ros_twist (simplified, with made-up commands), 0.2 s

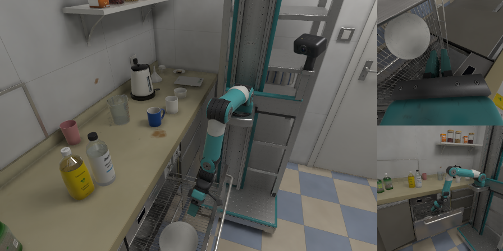R 765 -206 697, 69 -18 -70, 71 -1 71, 8. Camera 1341 -27 1590, -78 -26 -57, -32 95 0

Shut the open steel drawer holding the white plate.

twist: {linear: {x: 0.056, y: 0.205, z: 0.092}, angular: {x: -0.01, y: 0.01, z: 0.00}}
gripper: {position: 0.006}
